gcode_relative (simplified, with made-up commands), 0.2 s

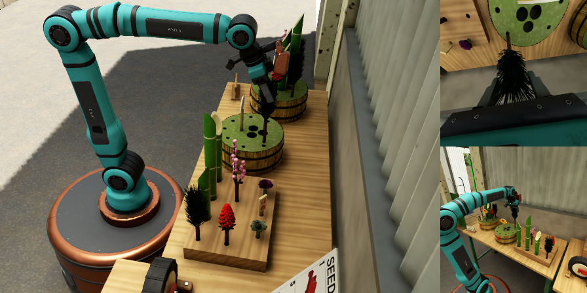R 615 -48 330, 42 -1 -91, 3 100 0, 59. Camera 525 -1152 971, -5 79 -62, 100 6 0

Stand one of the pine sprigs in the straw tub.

G91 G1 X-0.5 Y-0.6 Z-11.7 A0.0 B0.0 C0.0 S54.8
